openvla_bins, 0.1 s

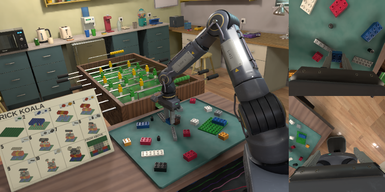R 665 -181 871, 10 91 41, 96 3 -29, 110. L 122 115 1115, 9 91 41, -54 -30 79, 30. Base. Camera 642, -10 -91 -41

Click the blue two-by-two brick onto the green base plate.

128 128 128 128 128 128 255 147 125 127 128 121 124 0 128 128 128
